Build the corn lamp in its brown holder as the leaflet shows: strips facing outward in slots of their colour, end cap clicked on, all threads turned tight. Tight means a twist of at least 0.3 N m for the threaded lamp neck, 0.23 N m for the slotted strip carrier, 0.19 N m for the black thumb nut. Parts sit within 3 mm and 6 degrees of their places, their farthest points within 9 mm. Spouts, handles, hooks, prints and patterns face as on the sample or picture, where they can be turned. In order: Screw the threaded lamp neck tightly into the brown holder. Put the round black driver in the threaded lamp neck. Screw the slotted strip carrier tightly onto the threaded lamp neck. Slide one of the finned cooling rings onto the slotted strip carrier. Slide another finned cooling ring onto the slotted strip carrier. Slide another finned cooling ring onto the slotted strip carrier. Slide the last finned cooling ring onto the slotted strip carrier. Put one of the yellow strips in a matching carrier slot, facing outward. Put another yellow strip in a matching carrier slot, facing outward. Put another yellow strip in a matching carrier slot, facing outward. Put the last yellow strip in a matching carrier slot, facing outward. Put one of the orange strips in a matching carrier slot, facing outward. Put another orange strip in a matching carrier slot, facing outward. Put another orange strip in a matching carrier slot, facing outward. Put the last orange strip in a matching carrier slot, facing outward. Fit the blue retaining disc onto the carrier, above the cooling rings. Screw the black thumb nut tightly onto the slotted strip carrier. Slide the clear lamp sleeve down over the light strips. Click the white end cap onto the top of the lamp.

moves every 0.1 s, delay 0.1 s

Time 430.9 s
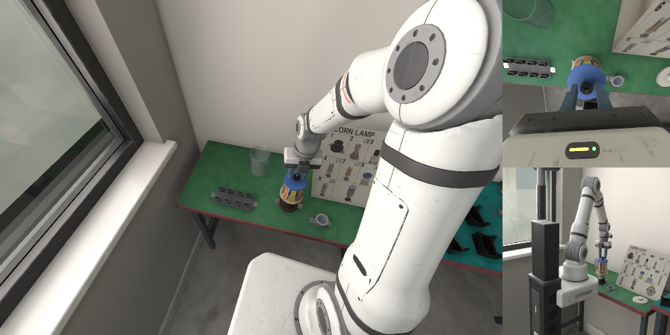C553 R542652354500600500600500506033e546523293

R500500500500440500500
R500500500500440499500
R500500500500441499500
R500499500500441500500
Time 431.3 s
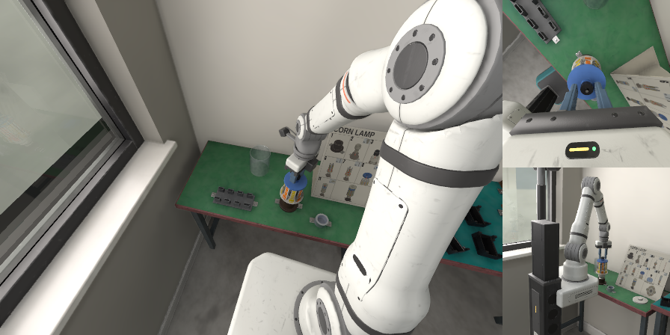C553 R542652354500600500562500578033e546523293

R500499500500440500500
R500500500500440500500
R500500500500440499500
R500500500500441499500
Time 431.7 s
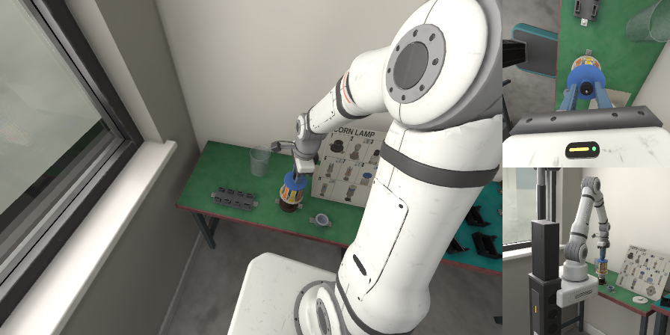C553 R542652354500600500483500599033e546523293

R500499500500441500500
R500500500500441500500
R501500500500440500500
R500500500500445500500
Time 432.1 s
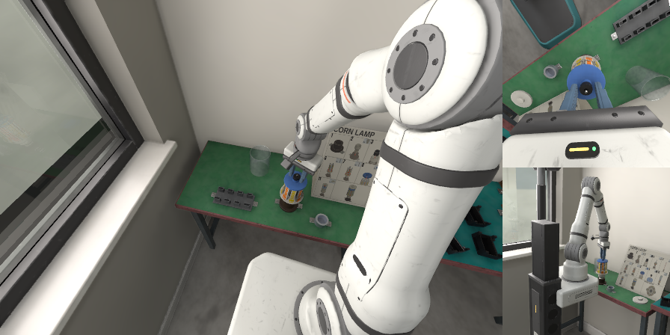C553 R542652354500600500416500554033e546523293

R500500500500466500500
R500500500500487500500
hold
R500500499500500500467
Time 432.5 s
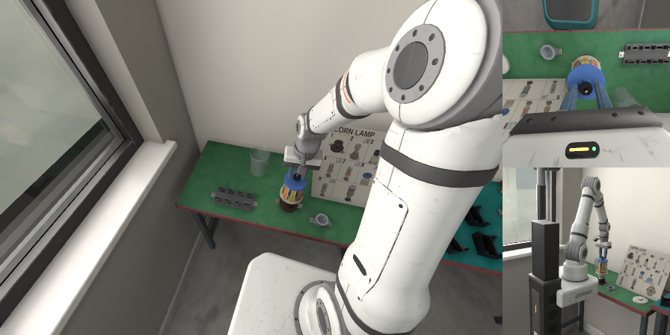C553 R542652354500600500401500516033e546523293

hold
hold
hold
hold
hold
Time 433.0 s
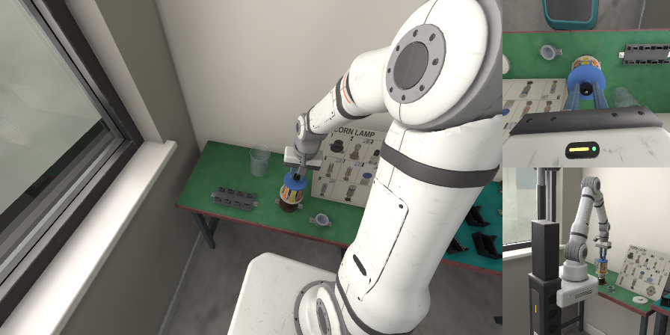C553 R542652354500600500401500516023e546523293

R500499500500506500500
R500499500500526500500
R500499500500546500500
R500499500500557500500
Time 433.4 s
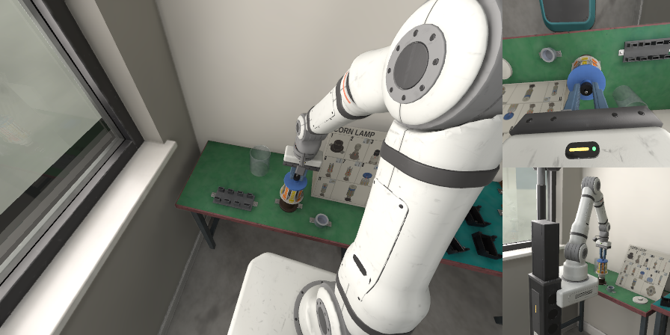C553 R542652354500600500404500530023e546523293

R500499500500559500500
R500499500500559500500
R500499500500560500500
R500499500500560500500
